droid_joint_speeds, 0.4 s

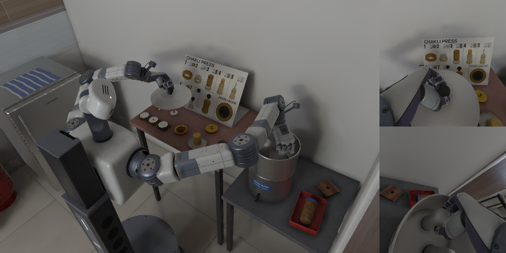R joints 111 55 -116 64 77 -112 129, 541 -565 280, 0 0 -100, -60 -80 -1, 27, tips 15 17 124, 16 75 125, 6 45 63, -10 43 56, -22 42 51. L joints 100 40 -69 119 70 -85 104, 518 48 432, 14 -53 -84, -97 -26 0, 25, tips 14 -26 124, 21 -67 125, 4 -65 126, -12 -58 121, -28 -62 110. Torso joints 517. Base. Camera -380 -789 1210, 59 48 -65, 57 -82 -8

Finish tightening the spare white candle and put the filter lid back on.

[0.03, -0.36, -0.54, -0.69, 0.77, -0.07, 0.53, 0.87, 0.000, 0.000, 0.000, 0.000, 0.000, 0.000, 0.000, 0.000, 0.000, 0.000, 0.000, 0.000, 0.000, 0.000, 0.000, 0.00, 0.00, 0.00, 0.00, 0.00, 0.00, 0.00, 0.90, 0.000, 0.000, 0.000, 0.000, 0.000, 0.000, 0.000, 0.000, 0.000, 0.000, 0.000, 0.000, 0.000, 0.000, 0.000, 0.002, 0.000, 0.000, 0.000]
